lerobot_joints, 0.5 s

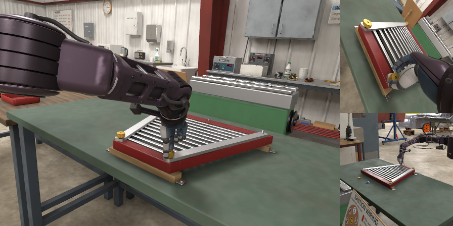R joints 92 44 -107 72 122 -47 -45, 591 -176 75, 0 0 -100, 51 86 0, 30, tips 12 17 105, 20 60 105, 5 60 105, -8 34 56, -18 33 49. Torso joints 651. Base. Camera 356 -693 335, 40 88 -27, 92 -39 7
{"j1.pos": 92.2, "j2.pos": 43.5, "j3.pos": -106.6, "j4.pos": 71.9, "j5.pos": 121.9, "j6.pos": -46.6, "j7.pos": -44.9, "grip.pos": 38, "thumb_x.pos": 12.4, "thumb_y.pos": 17.3, "thumb_z.pos": 104.6, "index_x.pos": 19.8, "index_y.pos": 60.1, "index_z.pos": 105.2, "middle_x.pos": 4.9, "middle_y.pos": 60.1, "middle_z.pos": 104.9, "ring_x.pos": -8.1, "ring_y.pos": 34.0, "ring_z.pos": 55.6, "little_x.pos": -18.2, "little_y.pos": 32.8, "little_z.pos": 49.5, "t1.pos": 651.0, "forward.pos": 0.0, "left.pos": 0.0, "turn_left.pos": 0.0}

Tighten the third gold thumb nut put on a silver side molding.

{"j1.pos": 91.6, "j2.pos": 43.6, "j3.pos": -105.9, "j4.pos": 70.5, "j5.pos": 122.6, "j6.pos": -47.6, "j7.pos": -46.4, "grip.pos": 30, "thumb_x.pos": 12.6, "thumb_y.pos": 22.7, "thumb_z.pos": 104.3, "index_x.pos": 19.8, "index_y.pos": 56.1, "index_z.pos": 105.2, "middle_x.pos": 4.9, "middle_y.pos": 56.1, "middle_z.pos": 104.9, "ring_x.pos": -8.1, "ring_y.pos": 33.3, "ring_z.pos": 55.2, "little_x.pos": -17.8, "little_y.pos": 32.6, "little_z.pos": 48.7, "t1.pos": 651.0, "forward.pos": 0.0, "left.pos": 0.0, "turn_left.pos": 0.0}
